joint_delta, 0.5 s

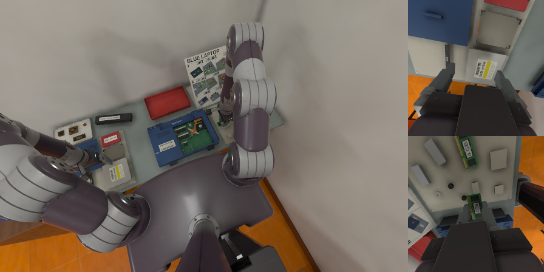R joints 20 51 17 113 -2 -1 72, 356 -297 69, 0 0 -100, -100 0 0, 29. L joints 30 39 29 101 1 11 -31, 360 361 101, 0 -1 -100, 0 -100 1, 94. Torso joints 816. Base. Camera -3 -24 865, 37 -16 -91, -40 -92 0

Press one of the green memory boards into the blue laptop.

R302505464512570519628497 L500493509493501503499500
